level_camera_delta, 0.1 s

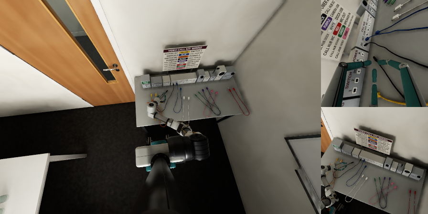R 37 1139 594, 44 50 74, -25 87 -43, 23, tips 0 -18 199, 15 9 200, -16 9 199. Base. Camera 1203, 0 93 36, 100 0 0

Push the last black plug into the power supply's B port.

R520514547500509500499t500500500i500500500m501500500 B500500500
